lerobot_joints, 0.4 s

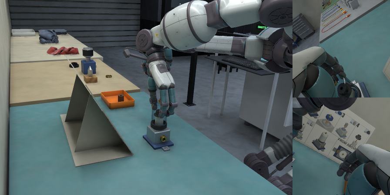R joints 121 42 -67 116 62 -91 59, 733 -79 995, 1 0 -100, 99 17 1, 47, tips 22 25 153, 34 92 155, 9 91 155. L joints 158 21 -131 87 112 -102 161, 774 185 932, 0 0 -100, 37 -93 0, 46, tips 21 -24 153, 34 -91 155, 9 -91 154. Torso joints 283. Camera 966 1044 1293, -15 -93 -34, -99 15 4
{"right_j1.pos": 120.9, "right_j2.pos": 42.4, "right_j3.pos": -67.4, "right_j4.pos": 116.5, "right_j5.pos": 62.0, "right_j6.pos": -90.6, "right_j7.pos": 58.5, "right_grip.pos": 39, "right_thumb_x.pos": 21.5, "right_thumb_y.pos": 24.5, "right_thumb_z.pos": 153.4, "right_index_x.pos": 33.7, "right_index_y.pos": 91.7, "right_index_z.pos": 154.7, "right_middle_x.pos": 8.7, "right_middle_y.pos": 91.4, "right_middle_z.pos": 154.7, "left_j1.pos": 157.9, "left_j2.pos": 20.9, "left_j3.pos": -131.4, "left_j4.pos": 87.2, "left_j5.pos": 111.7, "left_j6.pos": -101.7, "left_j7.pos": 160.8, "left_grip.pos": 39, "left_thumb_x.pos": 21.1, "left_thumb_y.pos": -23.8, "left_thumb_z.pos": 153.0, "left_index_x.pos": 34.5, "left_index_y.pos": -90.8, "left_index_z.pos": 154.5, "left_middle_x.pos": 9.0, "left_middle_y.pos": -90.5, "left_middle_z.pos": 154.5, "t1.pos": 282.9}

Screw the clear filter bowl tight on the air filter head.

{"right_j1.pos": 121.0, "right_j2.pos": 42.4, "right_j3.pos": -67.4, "right_j4.pos": 116.5, "right_j5.pos": 62.0, "right_j6.pos": -90.6, "right_j7.pos": 58.5, "right_grip.pos": 40, "right_thumb_x.pos": 21.6, "right_thumb_y.pos": 24.4, "right_thumb_z.pos": 153.5, "right_index_x.pos": 33.7, "right_index_y.pos": 91.7, "right_index_z.pos": 154.7, "right_middle_x.pos": 8.7, "right_middle_y.pos": 91.3, "right_middle_z.pos": 154.7, "left_j1.pos": 154.4, "left_j2.pos": 34.3, "left_j3.pos": -119.0, "left_j4.pos": 105.6, "left_j5.pos": 79.4, "left_j6.pos": -94.5, "left_j7.pos": 126.6, "left_grip.pos": 26, "left_thumb_x.pos": 23.3, "left_thumb_y.pos": -52.5, "left_thumb_z.pos": 146.0, "left_index_x.pos": 32.2, "left_index_y.pos": -75.9, "left_index_z.pos": 151.2, "left_middle_x.pos": 8.7, "left_middle_y.pos": -75.8, "left_middle_z.pos": 149.7, "t1.pos": 283.0}
